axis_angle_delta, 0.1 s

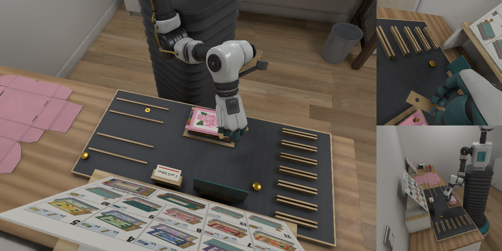R 463 -293 114, -6 3 -100, 87 -48 -6, 7, tips 15 35 124, 23 55 124, 6 59 125, -10 42 58, -21 41 53. Base. Camera 648 -627 725, -40 35 -85, 69 73 -3

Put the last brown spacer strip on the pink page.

position: -0.6 0.6 0.2; rotation: 0.05 -0.02 1.00 10.0; gripper: 0.0; thumb: 0.0 0.5 -0.1; index: 0.0 -0.1 0.0; middle: 0.0 -0.4 -0.1; ring: 0.0 0.0 0.0; little: 0.1 0.0 0.0
base: 0.0 0.0 0.0
